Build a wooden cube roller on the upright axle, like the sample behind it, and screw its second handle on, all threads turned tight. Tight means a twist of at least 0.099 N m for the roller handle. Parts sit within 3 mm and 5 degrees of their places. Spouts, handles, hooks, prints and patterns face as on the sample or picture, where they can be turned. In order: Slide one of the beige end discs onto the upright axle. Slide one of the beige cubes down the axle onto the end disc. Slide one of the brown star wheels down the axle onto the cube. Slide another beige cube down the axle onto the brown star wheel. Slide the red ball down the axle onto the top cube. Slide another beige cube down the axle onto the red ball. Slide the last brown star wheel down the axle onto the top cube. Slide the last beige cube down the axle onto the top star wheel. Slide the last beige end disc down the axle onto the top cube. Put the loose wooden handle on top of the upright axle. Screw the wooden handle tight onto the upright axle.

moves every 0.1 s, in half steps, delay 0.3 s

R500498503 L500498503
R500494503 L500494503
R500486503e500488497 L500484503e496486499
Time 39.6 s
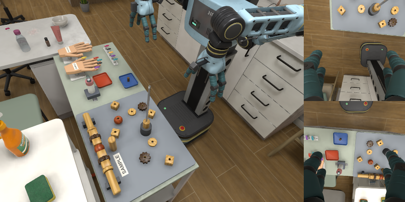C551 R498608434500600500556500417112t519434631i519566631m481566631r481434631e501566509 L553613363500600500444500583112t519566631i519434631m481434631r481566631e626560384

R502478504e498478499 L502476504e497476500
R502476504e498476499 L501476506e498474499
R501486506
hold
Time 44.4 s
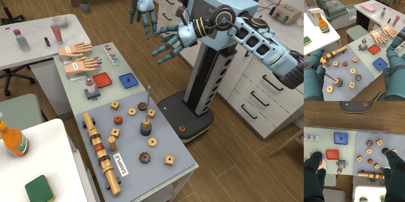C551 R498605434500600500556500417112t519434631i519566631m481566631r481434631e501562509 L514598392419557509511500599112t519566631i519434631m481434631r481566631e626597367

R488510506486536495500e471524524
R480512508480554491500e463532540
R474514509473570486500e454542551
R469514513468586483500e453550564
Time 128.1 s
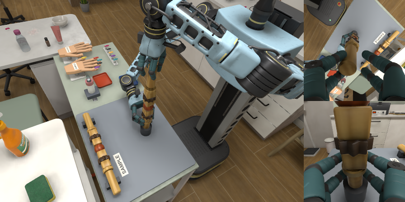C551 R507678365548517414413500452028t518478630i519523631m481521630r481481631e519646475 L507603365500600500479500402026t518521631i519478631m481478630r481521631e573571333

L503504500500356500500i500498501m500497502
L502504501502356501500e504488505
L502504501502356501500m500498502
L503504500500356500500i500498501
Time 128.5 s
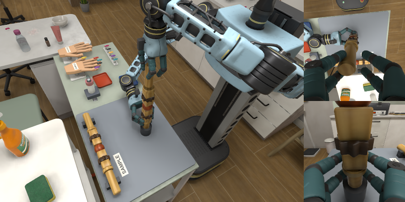C551 R507678365548517414412500452028t518478630i519523631m481521631r481481631e519646475 L507603365500600499566500425026t518521631i519478631m481477631r481521631e574569334

L503504500500356500500e504488508
L503504500500356500500i500498501
L502504501500356500500i500498501m500496502e506484512
L503504500502356501500
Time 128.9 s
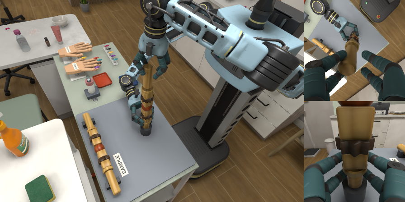C551 R507678365548517414412501452028t519478630i519523631m481521631r481481631e519646475 L507603365500600500600500498025t518521631i519479631m481480631r481521631e575567335

L503504500502356501500
L503504500502356501500e506486509
L502504501502356501500
L500504500502356501500i500496501
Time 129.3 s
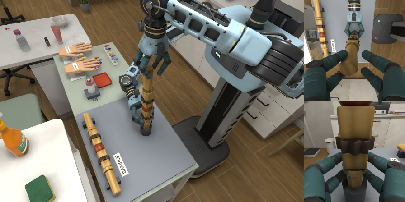C551 R507678364548517414413501452028t519478630i519523631m481521631r481481631e519646475 L507603365500600499576501565024t518521631i519481631m481481631r481521631e577564336

L500504500502356501500m500494502e505484513
L501506498500356500500t500495500i500503501m500503501r500495500
L503504500500356500500i500505500m500505500
L503506500500364500500t500495500i500505500m500505500r500495500e507486515
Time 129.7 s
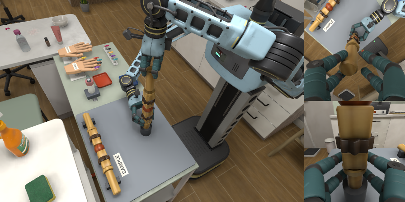C551 R507678364548517414413500452028t518478630i519523631m481521631r481481631e519646475 L507602365500600500504500600024t518521631i519481631m481481631r481521631e578561338

L502504501502402501500t500495500i500504500m500504500r500495500
Lt500499500i500500501m500501500r500498500
L503504500t500495498i500505498m500506498r500493497
Lt500491496i500511495m500512495r500487494
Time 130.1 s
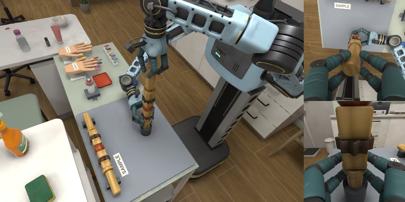C551 R507678365548517414413500452028t518478630i519523631m481521631r481481631e519646475 L507603365500600500431501572011t518515631i519488630m481487631r481516631e579558340

Lt500487494i500517492m500518492r500481491
Lt500489495i500515493
L502502501t500490496
L500500500m500515493
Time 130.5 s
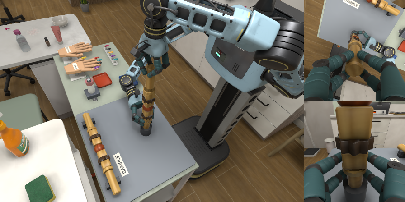C551 R507678365548517414412500452028t518478630i519523631m481521630r481481631e519646475 L507603365500600500422500562001t519510629i519493629m481492629r481512630e579558340

L497502500499522502500
L498502499499566502500
L500502500499608502500e491514491
L503502500500630500500
L503502500500638500500
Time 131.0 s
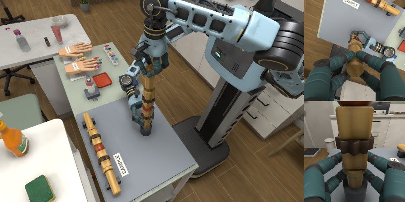C551 R507678365548517414412500452028t518478630i519523631m481521630r481481631e519646475 L507603365500600500426500567001t519510629i519493629m481492629r481512630e579559340

L503502500500640500500e489520488
L503502500499640502500
L502502501499640502500
L502502501500640500500e490518490
